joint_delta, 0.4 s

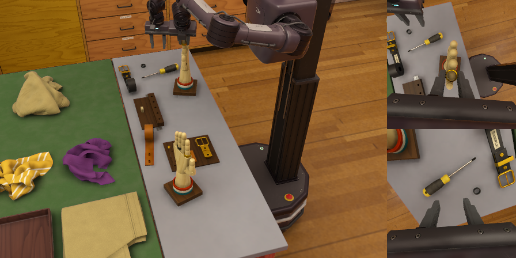R joints 117 63 -132 101 -71 9 54, 459 -367 141, 0 0 -100, 95 -32 0, 45. L joints 108 9 -95 97 -59 25 -103, 388 -148 281, -16 -41 -90, -94 35 1, 22. Torso joints 739. Camera 809 1482 1295, -20 -71 -67, -96 27 1

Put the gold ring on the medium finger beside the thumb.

R501501500501499500500500 L475497456508544466495478
